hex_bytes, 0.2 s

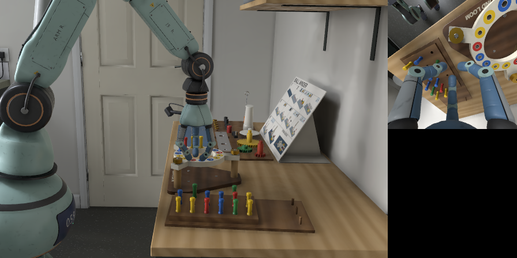R 12 357 1090, 0 100 1, 86 -1 50, 25, tips 0 -20 146, 18 10 147, -18 10 147. Base. Camera 485, 0 25 97, 100 -2 0

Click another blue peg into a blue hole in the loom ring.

5C07758778067F1865D28800800800800800800800800800800800800
